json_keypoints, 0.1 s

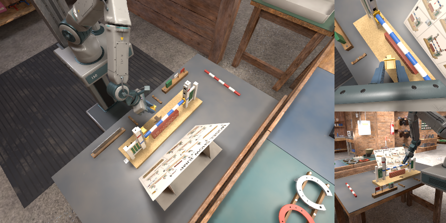R 551 10 933, 27 43 -86, 85 -53 1, 25. Base. Camera 933 -243 1686, -36 34 -87, 73 69 -3
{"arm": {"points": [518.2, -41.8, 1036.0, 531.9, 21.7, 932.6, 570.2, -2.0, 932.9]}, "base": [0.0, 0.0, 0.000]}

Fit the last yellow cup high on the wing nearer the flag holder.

{"arm": {"points": [546.4, -9.1, 1051.3, 560.9, 51.1, 948.1, 579.4, 43.5, 948.2]}, "base": [-0.1, 0.0, 0.000]}
